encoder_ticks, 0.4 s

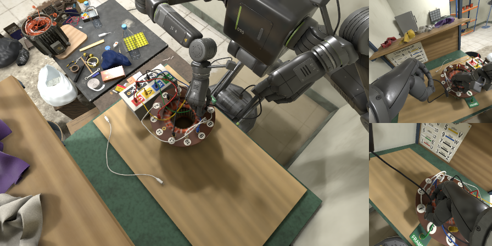R joints 105 17 -94 109 68 -62 87, 426 105 178, -14 28 -95, 94 33 -4, 7, tips 18 31 107, 18 63 108, 6 44 74, -10 40 66, -22 40 59. L joints 107 65 -48 121 93 -91 65, 386 221 415, 16 -37 -91, -98 -1 -17, 0, tips 18 -40 107, 19 -52 108, 7 -45 63, -10 -43 56, -22 -42 51. Torso joints 262. Base. Camera 687 294 832, -23 -29 -93, -74 67 -2
3244,2244,976,3285,2824,1347,3040,7,18,31,107,18,63,108,6,44,74,-10,40,66,-22,40,59,3264,2793,1502,3427,3107,1009,2784,0,18,-40,107,19,-52,108,7,-45,63,-10,-43,56,-22,-42,51,262,0,0,2048

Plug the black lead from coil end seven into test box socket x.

3291,2248,1010,3267,2900,1323,3003,10,18,28,107,18,66,108,6,44,73,-10,40,66,-22,39,60,3261,2795,1501,3429,3105,1012,2784,0,21,-58,94,23,-35,96,7,-45,63,-10,-43,56,-22,-42,51,264,0,0,2048
